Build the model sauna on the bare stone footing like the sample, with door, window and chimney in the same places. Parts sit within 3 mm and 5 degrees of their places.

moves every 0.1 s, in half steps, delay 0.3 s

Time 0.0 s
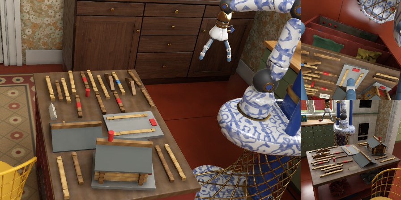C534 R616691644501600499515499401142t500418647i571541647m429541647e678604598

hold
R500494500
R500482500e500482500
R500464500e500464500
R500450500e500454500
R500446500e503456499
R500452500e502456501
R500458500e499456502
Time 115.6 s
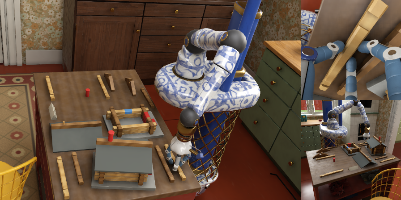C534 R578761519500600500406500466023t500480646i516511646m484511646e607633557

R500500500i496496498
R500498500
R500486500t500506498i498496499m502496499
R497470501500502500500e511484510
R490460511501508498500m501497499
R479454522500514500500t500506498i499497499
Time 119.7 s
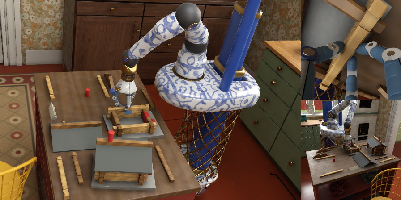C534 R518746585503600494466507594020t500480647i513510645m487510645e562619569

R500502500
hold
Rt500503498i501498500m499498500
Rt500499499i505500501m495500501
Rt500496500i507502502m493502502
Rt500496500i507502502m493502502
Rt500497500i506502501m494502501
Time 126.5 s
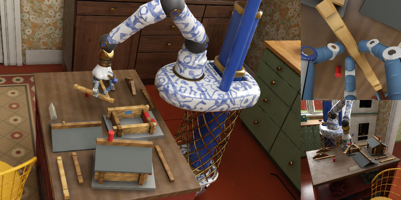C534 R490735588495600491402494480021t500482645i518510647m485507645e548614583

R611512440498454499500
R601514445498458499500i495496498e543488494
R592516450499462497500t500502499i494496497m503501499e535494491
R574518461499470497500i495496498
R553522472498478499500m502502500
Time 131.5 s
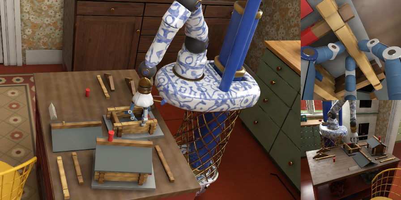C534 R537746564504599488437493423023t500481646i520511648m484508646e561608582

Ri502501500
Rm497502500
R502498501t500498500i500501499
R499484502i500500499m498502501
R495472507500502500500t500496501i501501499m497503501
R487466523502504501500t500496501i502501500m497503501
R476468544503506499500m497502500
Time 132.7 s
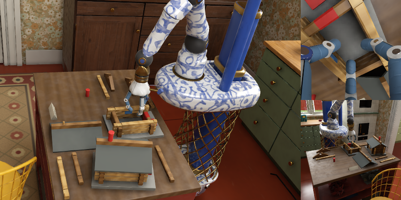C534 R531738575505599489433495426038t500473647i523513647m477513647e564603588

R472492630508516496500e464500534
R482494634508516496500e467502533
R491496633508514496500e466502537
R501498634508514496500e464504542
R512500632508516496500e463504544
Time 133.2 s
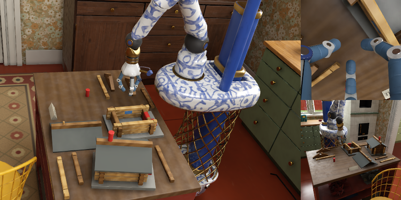C534 R521734607507600493424501436038t500473647i523513647m476513646e555601598

R520504626508514496500e465508545
R526508618510514497500e465510545
R527508601507512498500e468510542
R526508582505508498500e474508537
R521506561505506498500
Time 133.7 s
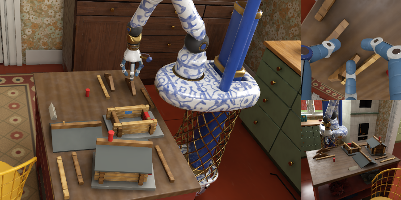C534 R523734640509600497416506446038t500473647i523513647m476513646e545601610

R515506541504504499500
R509502522
hold
R500500500
hold
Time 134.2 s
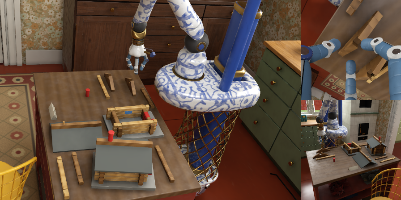C534 R528736657510599499413509452038t500473647i523513647m476513646e540603620

hold
hold
B500502500
B500508500
B500518500
B500528500
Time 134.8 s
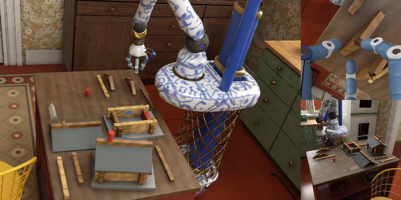C534 R528736657510599500413509452038t500473647i523513647m476513646e539603620

B500536500
B500542500
B499547500
B499552500
B500554500
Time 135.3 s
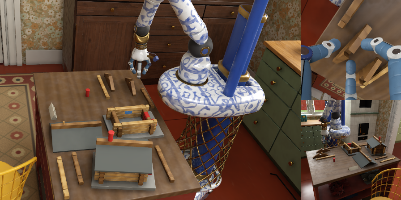C534 R532736646510599500413509452038t500473647i523513647m476513646e543603611

B500554500
B500552500
B500549500
B500543500
B500537500
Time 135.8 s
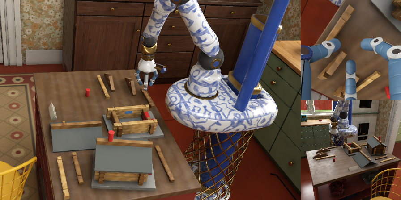C534 R541736620510599500413509452038t500473647i523513647m476513646e552603586

B500529500
B500521500
B499511500
hold
hold
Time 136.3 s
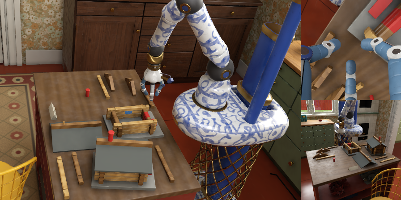C534 R548736601510599500413509452038t500473647i523513647m476513646e559603565

hold
hold
hold
R501500504
R498504523499502502500
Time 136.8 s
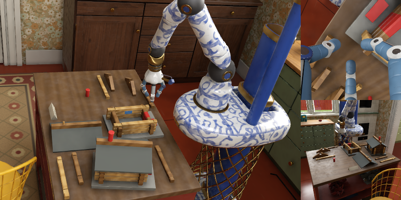C534 R549736600510599500413509452038t500473647i523513647m476513646e560603563

R496512547501506504500
R492528576500510506500
R492540593501510509500
R493546595501510509500e464538593
R494544587501510509500e471540585
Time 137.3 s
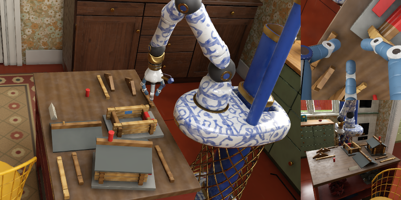C534 R548738607508600500411507454038t500473647i523513647m476513646e558604567

R493540572502508507500
R494536557500506506500
R497530537501504504500
R499526521501504503500
R499514508
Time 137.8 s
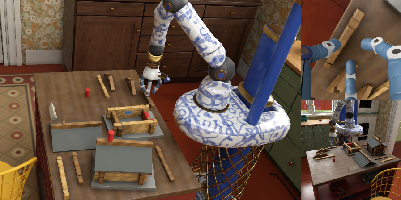C534 R546749628502600499408501462038t500473647i523513647m476513646e549614589

R499504502
hold
hold
R501518498
R501534498t500503500i497498500m502499500
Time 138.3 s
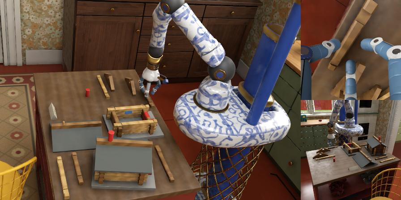C534 R545753632500600499407500464038t500473647i523513647m476513646e548618596

R500538500t500506500i495497500m504498500
R500528500
R500514500t500506500i495497500m504498500
R500504500m504498500
Rt500501500i499499500m504498500
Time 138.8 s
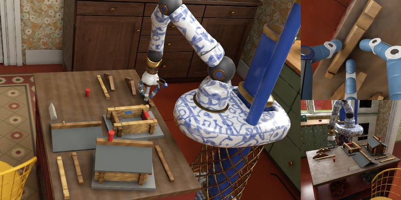C534 R545760632500600499407500464032t500477647i520512647m478512647e547622600

Rt500504498i495497497m503497498
Rt500507496i491494495m506495496
hold
Rt500508497i494494497
Ri497494498
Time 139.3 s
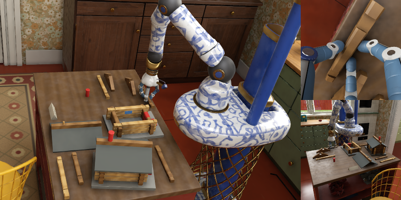C534 R545761632500600499407500464024t500480647i516510646m483511646e547623602

Ri495495498m505496499
Rm504496498
R500498500
R501486498t500507498i497495498m502496499
R499472496t500506498i498496498m502497499
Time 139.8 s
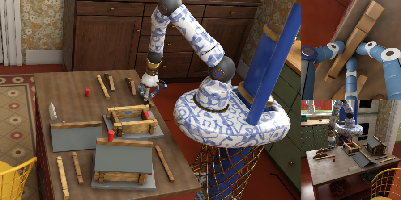C534 R545761632500600499407500464020t500480647i513510645m485510645e547623602

R499460485m501498499
R499454468
R499440444501500498500
R497430425e525446396
R495426407501502496500e534444381
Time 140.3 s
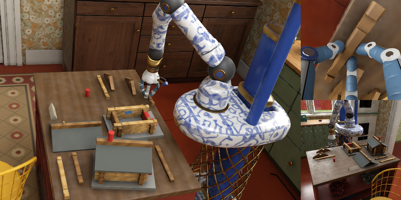C534 R545755630500600499407500464019t500480647i512510645m486510645e548619598

R496428394e550448380
R496446382500502494500e553458387
R496470375500504494500e547476398
R495490379e536490411
R495502390501502496500e527498425
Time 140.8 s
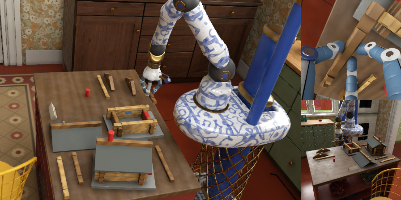C534 R545737608502600501406502465019t500480647i512510645m486510644e557605573

R498512412e513506445
R498522435499502497500t500505498i499496499
R498528463
R499528485
R499516497
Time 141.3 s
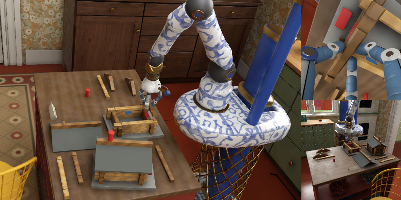C534 R545736581506600502406506467019t500480647i512510645m486510644e566602551

hold
R500500500
hold
hold
R500502500499498496500
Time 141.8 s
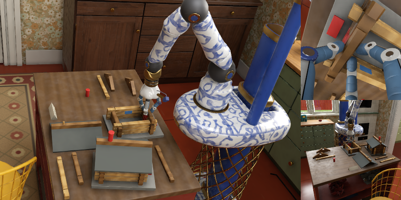C534 R544741577506600502406506468019t500480647i512510645m486510644e562605550

R500506500500498494500
R500506500
R500506500501500498500
hold
R500504500
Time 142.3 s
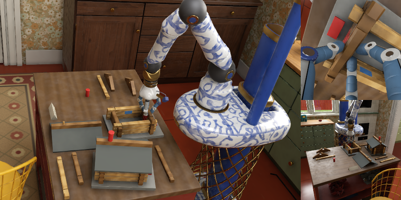C534 R544742577509600502406509467019t500480647i512510645m486510644e561606549

R500504500
R499504502
hold
R500502500
hold
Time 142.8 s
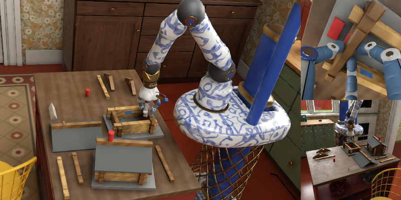C534 R544743577510600502406510467019t500480647i512510645m486510644e560607548

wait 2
R500500500
R497498501
R498498499
R499500497
hold
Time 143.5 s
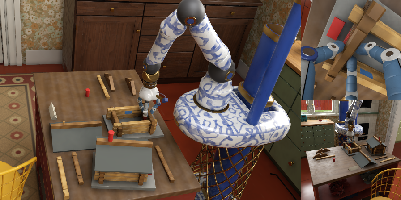C534 R544743577510600502406510467019t500480647i512510645m486510644e560607548

R503500499
hold
R504500501
hold
R501500503
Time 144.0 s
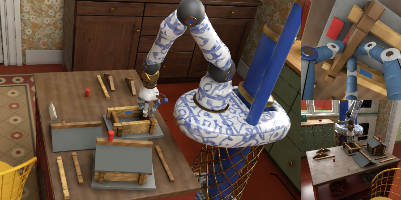C534 R544743577510600502406510467019t500480647i512510645m486510644e560607548

R499500502
R497500503
hold
R498500499
Rm500497500
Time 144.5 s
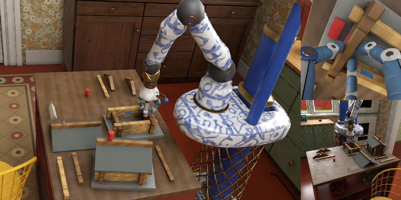C534 R545743577509600502406510467019t500480647i512510645m486510644e560607549

R501500498
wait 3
R500502500
Rt500504498i499497499m500498499
R500502500t500501500i500499500m500499500
Rt500499500i501500500m499500500
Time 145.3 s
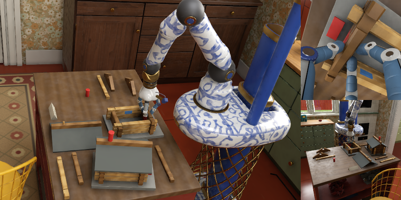C534 R544743577509600502406510467019t500480647i512510645m486510645e559608549

Rt500499500i501501500m499501500
Rt500498500i502501500m498501500
Rt500498499i503501500m497502500
Rt500497499i503501500m497502500
Rt500498500i504501501m497501501
R500498500t500499500i505501501m497500501
R499486497m497500502
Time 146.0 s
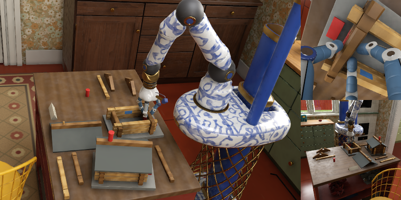C534 R544744577509600502406510467024t500477647i514511645m485511645e559608549

R498472495500498500500t500498500i506502501m495501501
R488462485500488500500
R474460472497476501500
R455460448496460501500t500499500m498501500
R438462429496446501500i501500500e532494469
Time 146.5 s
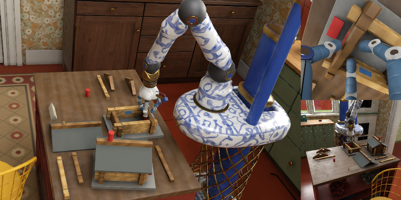C534 R544741577509600502406509466032t500475647i520512646m480512646e562606548

R426464416496434501500e522502468
R422466410493428502500e513504475
R419466407493426502500
R419466407495428502500
R419466405495428502500
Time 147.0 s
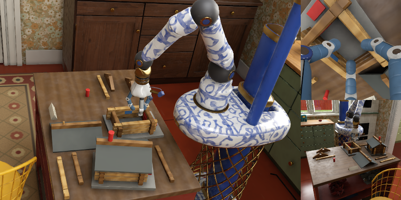C534 R532731563508600502426508433038t500473647i523514647m477514646e570603541

R421466408495428502500
R421468408494428504500
R419468407494428504500e472528484
R419470407495428502500e464536481
R421478408495428502500e458546481
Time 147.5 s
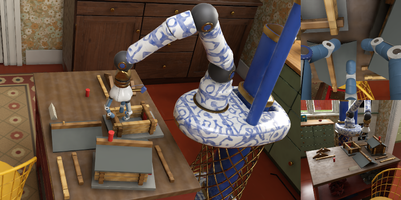C534 R511722539506600502483503402038t500473647i523513647m477514646e569607536

R421508412497430503500
R426542416496434505500
R437576428497442503500
R448596443497454503500
R467606463497470503500
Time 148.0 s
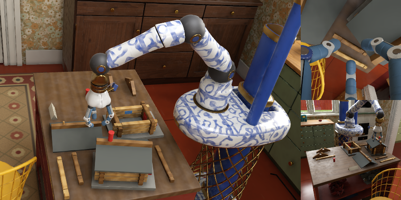C534 R490717515503600502546500411038t500473647i523513647m477514646e559618531

R482606479497484503500
R491592490497492503500
R493576495
R496558499499498502500e493538491
R498540499
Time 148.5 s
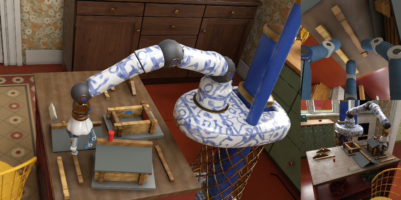C534 R479740501502600501575500434038t500473647i523513647m477514646e545641527

R500522500
hold
hold
hold
R500518500
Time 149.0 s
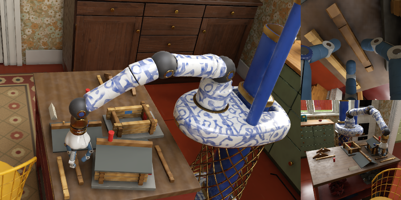C534 R478754500501600501577500436038t500473647i523513647m477514646e543650525

R498534499t500503500i497498500m502499500
R498538499t500505500i496497500m504498500
R498528499t500505500i496497500
R500514500t500505500i495497500m504498500
Rt500505500i496498500m504498500
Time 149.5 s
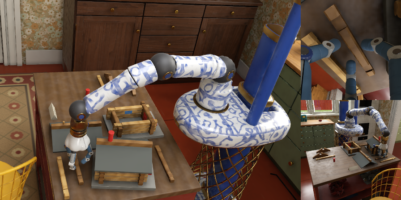C534 R478757500501600501576500436037t500473647i523513647m477514646e542653525

R500500500m503498500
Rt500502499i497498498m501499499
Rt500504497i492495496m505497497
Rt500506497i490494495m507497497
hold
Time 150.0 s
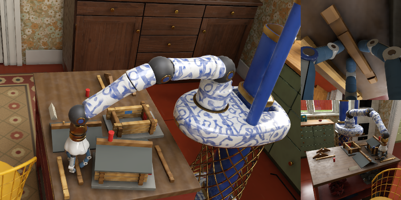C534 R477761500501600501576500436026t500480647i519511647m481511647e541656525

Rm506499498
hold
Ri492494496m505501499
R500496500
R500486500t500503499i493494496m504502499
R499472504500504500500i493494497m504502499
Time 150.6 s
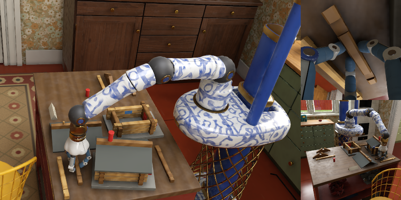C534 R477761500501600501576500436021t500483646i517511646m484508645e541656525

R494466517500514500500t500502499
R486464533500526500500i493494497m503502499
R478460554500544500500
R475456570500560500500i492496497m502499499
R478454579500568500500
